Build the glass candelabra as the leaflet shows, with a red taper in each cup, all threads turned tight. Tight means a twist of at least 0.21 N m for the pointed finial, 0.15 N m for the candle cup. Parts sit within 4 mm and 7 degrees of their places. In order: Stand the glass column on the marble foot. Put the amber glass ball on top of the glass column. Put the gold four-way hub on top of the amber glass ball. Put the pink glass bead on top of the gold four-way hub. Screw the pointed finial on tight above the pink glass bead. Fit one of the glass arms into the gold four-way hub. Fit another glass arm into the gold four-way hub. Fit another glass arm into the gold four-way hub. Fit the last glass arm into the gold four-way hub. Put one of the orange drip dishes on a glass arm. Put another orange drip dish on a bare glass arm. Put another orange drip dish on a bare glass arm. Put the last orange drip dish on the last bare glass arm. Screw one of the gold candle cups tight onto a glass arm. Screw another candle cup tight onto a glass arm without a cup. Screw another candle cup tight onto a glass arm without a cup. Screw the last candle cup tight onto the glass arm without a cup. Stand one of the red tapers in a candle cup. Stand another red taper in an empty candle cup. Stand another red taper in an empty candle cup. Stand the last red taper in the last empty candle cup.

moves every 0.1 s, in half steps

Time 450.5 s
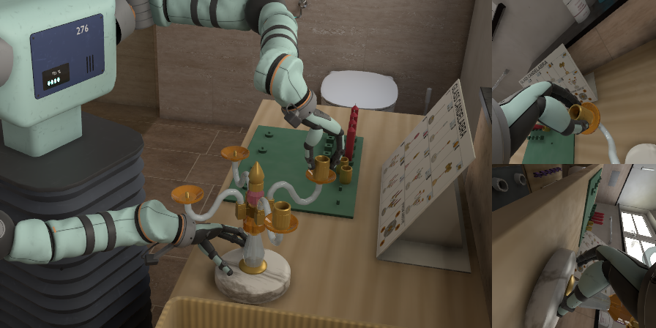C529 R499695509574558468545492589080t502494603i513588604m503585605e398651464 L538642514498600498405497469025t513481605i520443606m506443606e512590583

L498498501500506500500t501483496i499505498m499508497
L500498500500520500500t501485496
L500498500500536500500t501486497
L500498500499556498500i499506499
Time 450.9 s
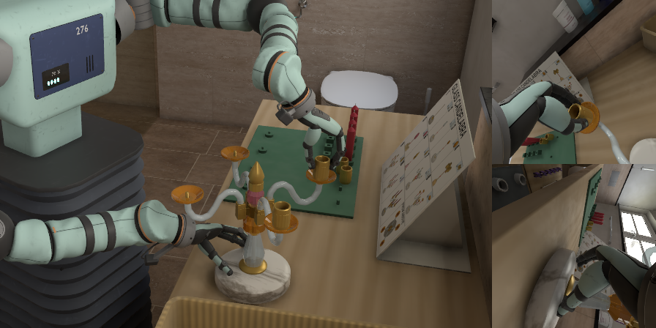C529 R499695509574558468545492589079t502494603i513588604m503585605e398651464 L538642514498600498401497490023t514479604i520443605m505444605e513592586

L499498503497572499500t500485496i499507498m500508497
L499498503497576499500t500484495i499508498m500509497
L500498500497578499500t500482495i499509498m500510497
L500498500497578499500
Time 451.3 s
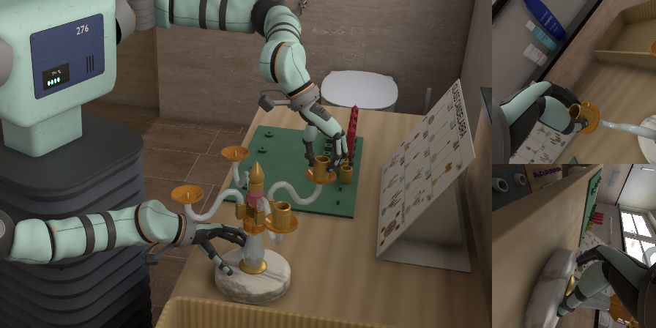C529 R499695509574558468545492589080t502494603i513588604m503585605e398651464 L538642514498600499411498546022t514479604i520443605m505444606e515597599

L498498501497578499500m500510496
L498498501497578499500
L500498500497578499500
L500500500497578499500
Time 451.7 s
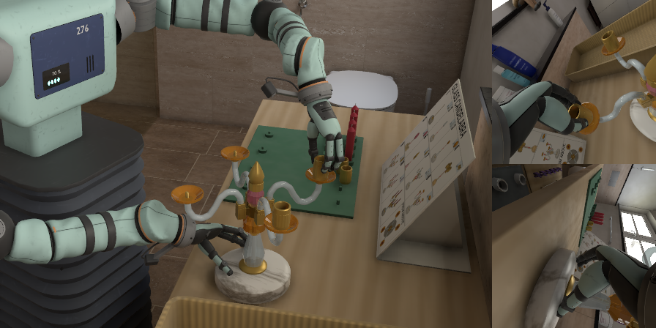C529 R499695509574558468545492589080t502494603i513588604m503585605e398651464 L538642514498600499452500588022t514479605i520444605m505444606e515601608

L498498501497578499500
L498498501497578499500
L500498500497578499500
L500498500497578499500
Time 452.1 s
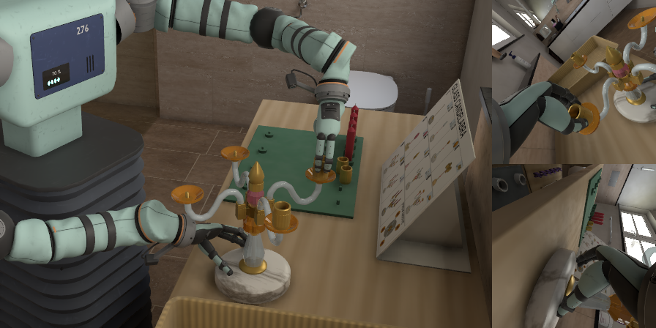C529 R499695509574558468545492589080t502494603i513588604m503585605e398651464 L538642515498600498510502600022t514479605i520444605m505444606e515605606

L500498500497576499500
L498498501499564498500t499482495
L497498499499548498500t499487496i499506498m500507497
L499498498500526500500t500495499i500502499m500503499
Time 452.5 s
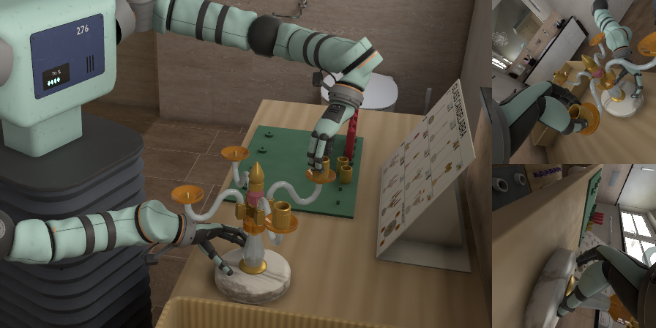C529 R499695509574558468545492589080t502494603i513588604m503585605e398651464 L538643515497600497551504586023t513479605i520444605m505444605e514607595

L500498500502508499500t501500500i500499500m500499500
Lt501501500i500498500
Lt500501500i500498500m500498500
Lt500502500i500497500m500498500
Lt500505500i500495500m500494500
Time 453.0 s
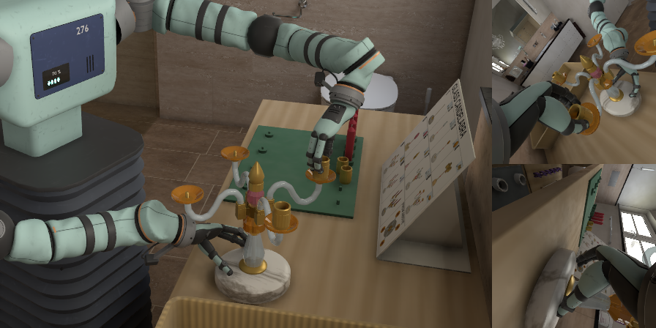C529 R499695509574558468545492589080t502494603i513588604m503585605e398651464 L538642515497600498552503585028t514482605i520441605m505442606e513606593

Lt499509500i500491500m500491500
Lt499506500i500493500
hold
hold
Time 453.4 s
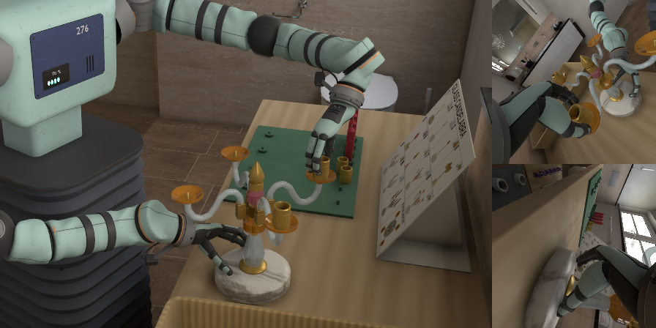C529 R499695509574558468545492589080t502494603i513588604m503585605e398651464 L538643515497600498552503586043t513489605i520433605m505433606e513606593

hold
hold
L498498501500486500500
L498498501500470500500
L498498501501444502500
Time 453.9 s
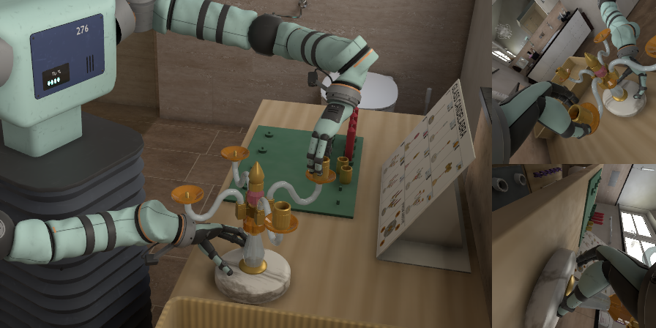C529 R499695509574558468545492589080t502494603i513588604m503585605e398651464 L538642515498600498536502593043t513489605i520433605m505433606e514607597

L500498500501420502500
L500498500501410502500
L499498498501408502500
L499498498501408502500
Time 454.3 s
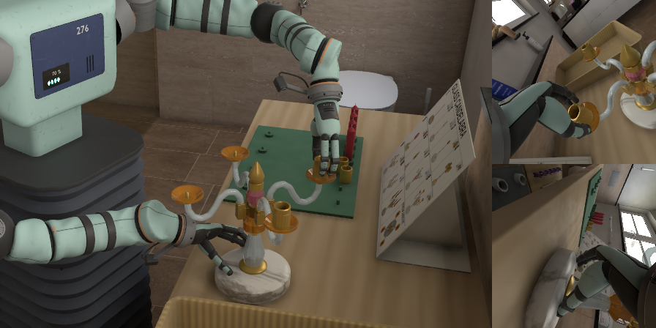C529 R499695509574558468545492589080t502494603i513588604m503585605e398651464 L538643515498600498470501595043t513489605i520433605m505433606e515603608

L499498498501410502500
L499498498501408502500
L499498498501408502500
L502496499501408502500
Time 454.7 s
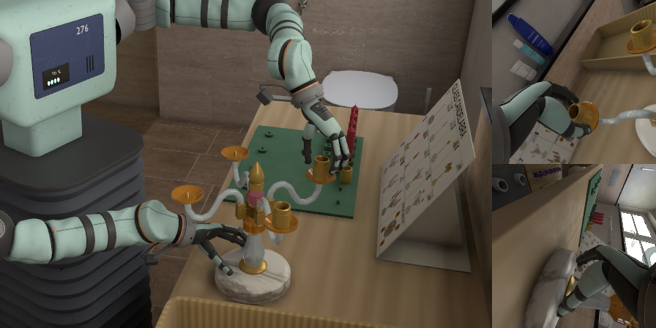C529 R499695509574558468545492589080t502494603i513588604m503585605e398651464 L538643515497600497416499554043t513489605i520433605m505433606e516597605

L499496498504406503500t500496500i500503500m501503500
L499498498504408503500t500494500i500505500m501506500
L500498500505410502500t500494500i500505500
L500498500505424502500t500495500i500505500m500506500
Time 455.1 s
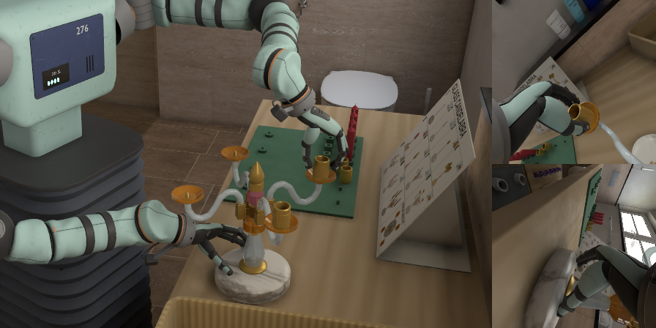C529 R499695509574558468545492589080t502494603i513588604m503585605e398651464 L538643515497600497401497489033t513483605i520437605m506438606e514592590

L500496500504444500500t500495500i500505500m500506500
L500498500503470501500t500495500i500505500m500506500
Lt500495500i500505500m500506500
Lt500500499i500505500m500501499
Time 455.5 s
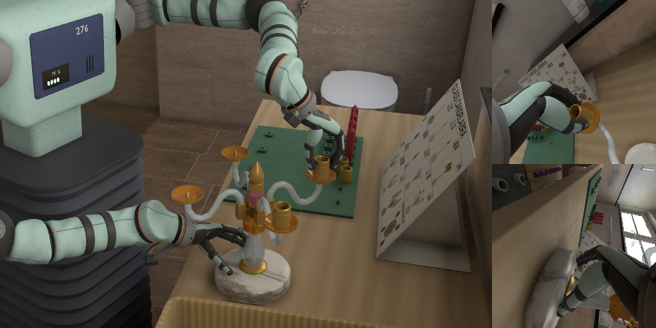C529 R499695509574558468545492589080t502494603i513588604m503585605e398651464 L538643514497600498405497470025t513480605i520443605m506442606e512590583

L498498501500502500500i500505500
Lt500493498i499501499m499505498
L498498501500504500500t501486497i499503499m499508498
L498498501500520500500t501484497i499505498m499509498
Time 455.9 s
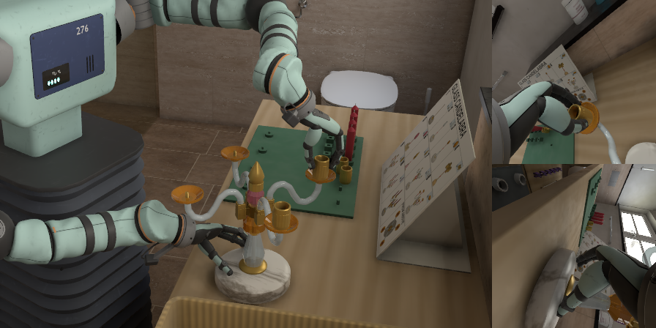C529 R499695509574558468545492589080t502494603i513588604m503585605e398651464 L538642514498600498404497474023t513479604i520444605m505443606e512590583

L500498500500538500500t501486497
L500498500499556498500t500487497i499506498
L498498501497570499500
L499498503497576499500t499485496i499507498
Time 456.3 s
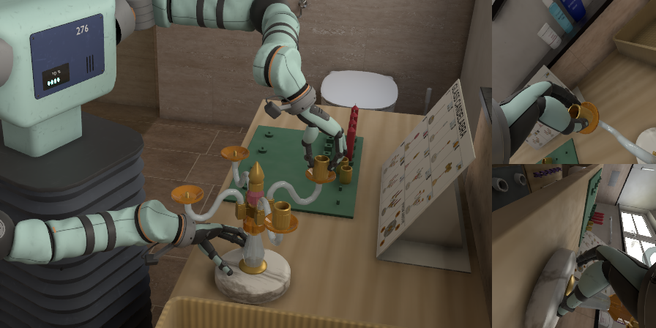C529 R499695509574558468545492589080t502494603i513588604m503585605e398651464 L538642514497600498402498519023t514479604i520444605m505443606e514594593

L499500503497578499500t499483495i499508498m500510496
L500500500497578499500t499481495m500511496
L500498500497578499500i499508498
L498498501497578499500
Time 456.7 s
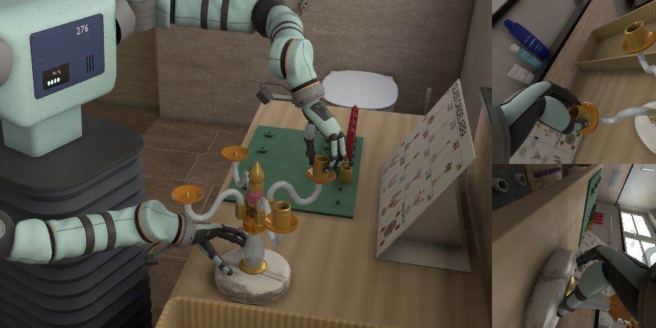C529 R499695509574558468545492589080t502494603i513588604m503585605e398651464 L538643514498600499429499570022t513479605i520444605m505443606e516599605

L501498502496578500500
L500498500496578500500
L500498500497578499500
L500498500497578499500
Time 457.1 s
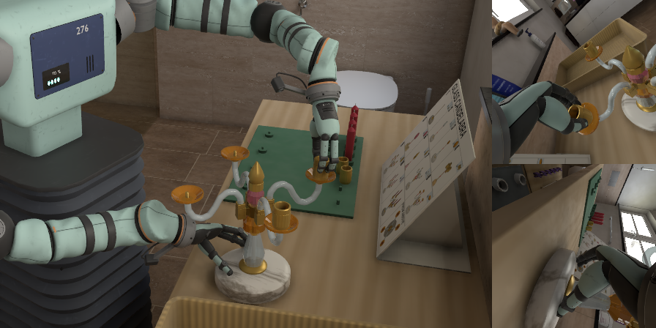C529 R499695509574558468545492589080t502494603i513588604m503585605e398651464 L538643515498600498481501598022t513479605i520444605m505443606e515603608

L500498500497578499500
L500498500497578499500
L500498500497576499500
L500498500497564499500
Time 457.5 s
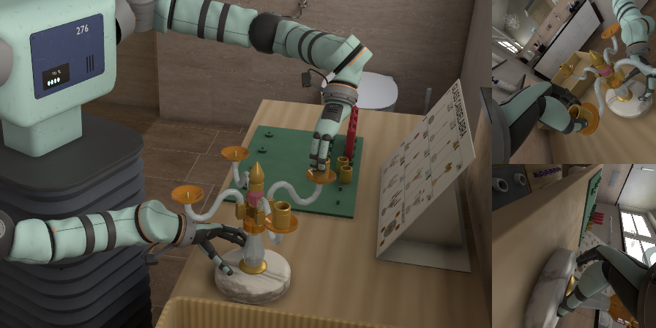C529 R499695509574558468545492589080t502494603i513588604m503585605e398651464 L538643515498600497537503593022t513478605i520444605m505443606e514607600

L498496501500548500500t499486496i499506498m500508497
L498498501500526500500t500495499i500502499m500503499
L500498500500508500500t500501500i500499500m500499500
Lt500501500i500499500m500499500
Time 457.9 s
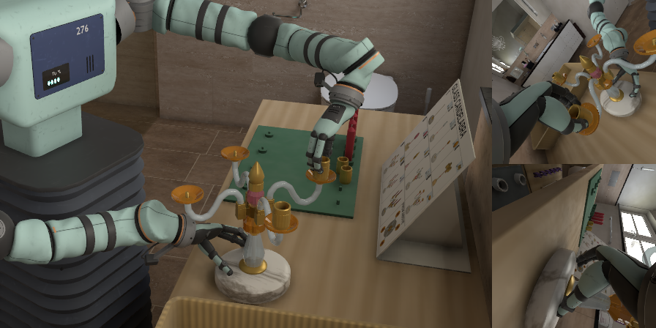C529 R499695509574558468545492589080t502494603i513588604m503585605e398651464 L538643515497600497552504585026t513480605i520443605m505442606e513606594

Lt500502500i500498500m500498500
Lt500502500i500498500m500498500
Lt500505499i500494500m500494499
Lt500508499i500491500m500491499
Lt500507500i500493500m500493499
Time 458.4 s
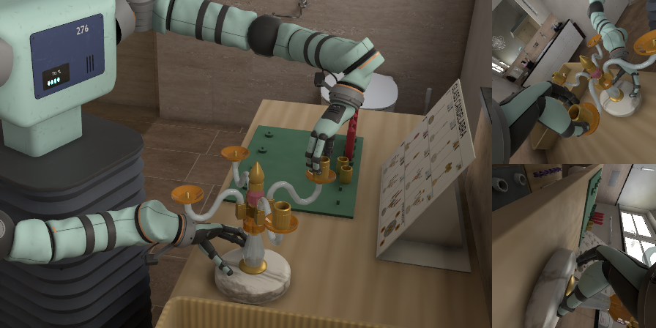C529 R499695509574558468545492589080t502494603i513588604m503585605e398651464 L538643515497600497552504585039t513486604i520435605m505434605e513606594

hold
hold
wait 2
L497498499500488500500t500499500
L497498499500470500500
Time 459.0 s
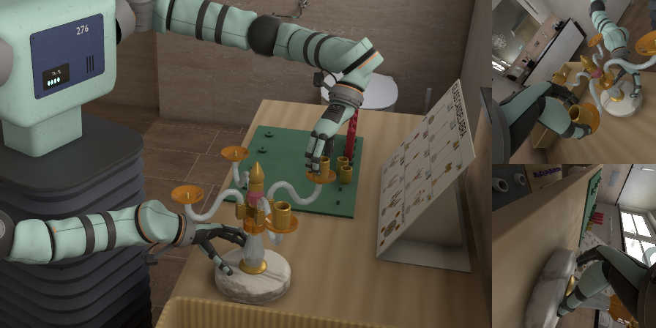C529 R499695509574558468545492589080t502494603i513588604m503585605e398651464 L538643515498600497549503587044t513489605i520433605m505432605e514607595

L500498500503442501500
L500498500504420503500
L500498500501410502500
L500498500501408502500
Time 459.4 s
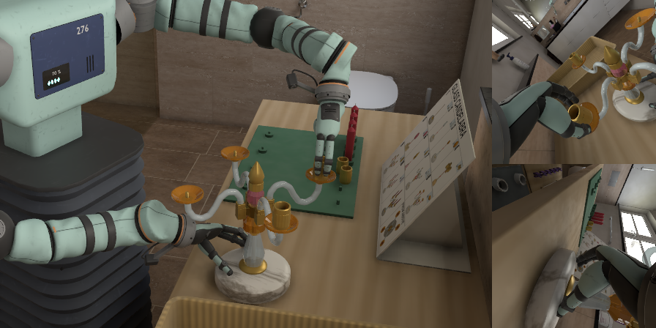C529 R499695509574558468545492589080t502494603i513588604m503585605e398651464 L538643515498600499496501600043t513489605i520433605m505432605e515604607

L499498498501410502500
L498498496501410502500
L499498498501408502500
L501498497501408502500
